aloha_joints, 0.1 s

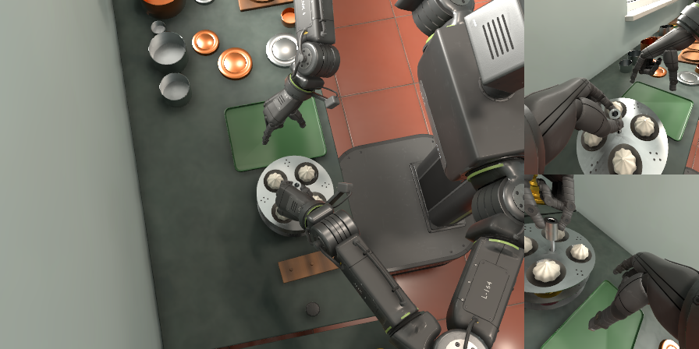R joints 109 50 -112 136 56 -54 90, 426 -73 152, -6 25 -97, 97 24 0, 56, tips 12 -7 104, 12 86 105, 6 36 62, -9 34 55, -18 33 50. L joints 109 57 -112 127 89 -33 51, 427 61 183, -25 -44 -86, -86 50 -1, 5, tips 13 -27 104, 13 -53 105, 5 -37 58, -8 -34 51, -18 -34 46. Torso joints 670. Base. Camera 561 362 1402, -5 -27 -96, -98 20 0
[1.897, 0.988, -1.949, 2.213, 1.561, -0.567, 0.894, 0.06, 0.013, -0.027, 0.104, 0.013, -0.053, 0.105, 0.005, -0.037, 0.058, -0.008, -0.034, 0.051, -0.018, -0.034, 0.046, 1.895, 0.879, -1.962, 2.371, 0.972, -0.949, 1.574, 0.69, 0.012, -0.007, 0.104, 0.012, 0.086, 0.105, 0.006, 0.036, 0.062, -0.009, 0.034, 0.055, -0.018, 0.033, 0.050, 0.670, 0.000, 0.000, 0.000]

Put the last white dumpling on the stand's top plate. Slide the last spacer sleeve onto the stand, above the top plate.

[1.849, 0.983, -1.973, 2.210, 1.484, -0.530, 0.919, 0.00, 0.014, -0.032, 0.103, 0.014, -0.048, 0.104, 0.005, -0.037, 0.058, -0.008, -0.034, 0.051, -0.018, -0.034, 0.046, 1.895, 0.879, -1.962, 2.371, 0.972, -0.949, 1.574, 0.69, 0.012, -0.008, 0.104, 0.012, 0.086, 0.105, 0.006, 0.036, 0.062, -0.009, 0.034, 0.054, -0.017, 0.032, 0.050, 0.670, 0.000, 0.000, 0.000]
